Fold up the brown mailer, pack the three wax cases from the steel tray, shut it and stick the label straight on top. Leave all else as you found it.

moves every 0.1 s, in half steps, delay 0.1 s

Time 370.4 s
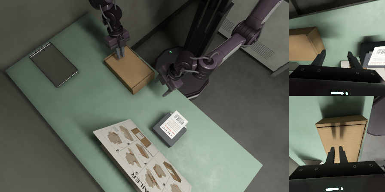C571 R466697370514595471575509566010e469625461 L520698329467593485545501411060e615656374

R471498488504500486500e489472449 L537496477467528495500
R486498496e494484473 L535496477468528497500
L533496478467530495500
L535496477467530495500
R501500502 L535496477467528495500
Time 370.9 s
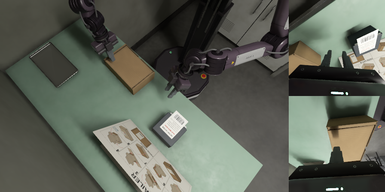C571 R461696368523594474575500566000e467621455 L529697322465587465518470406032e637645355

L535496477467528495500
L532496476467528495500
L532496476467528495500
L535496477468528497500
L535496477466528498500
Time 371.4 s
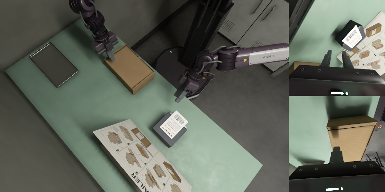C571 R461696368522594474575500566000e467621455 L539696316457575450492442419032e650627342

L533496478465528496500
L533494478465528494500
L535496477467528495500
L533496478467528495500
L530496481470524496500
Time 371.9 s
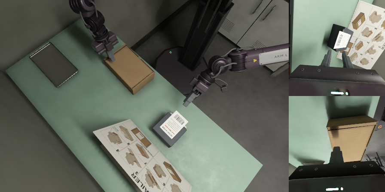C571 R461696368522594474575500566000e467621455 L547695310447562442472423443032e656619340

L521498487479518498500
L513498494487512498500
L506498498
hold
hold
